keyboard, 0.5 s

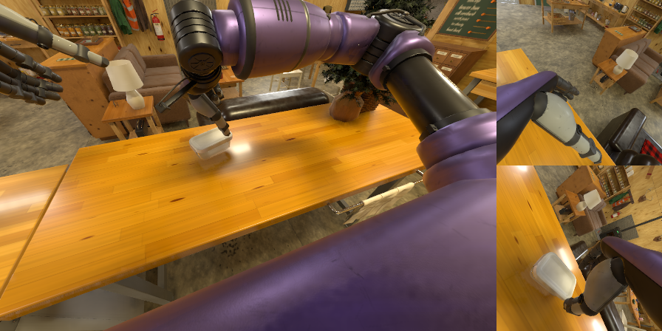R -122 345 562, 30 92 25, -64 -1 77, 68, tips 26 17 217, 26 147 220, 11 76 130, -17 70 116, -38 68 105. L -491 154 516, 30 68 67, 95 -30 -12, 168, tips 26 19 216, 37 -182 218, 7 -183 219, -22 -184 213, -49 -181 180. Camera 470, 1 72 70, 100 -1 0

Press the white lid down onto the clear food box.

R> d17 r71 s21 z52 thumb 1 -28 -1 index 1 27 -2
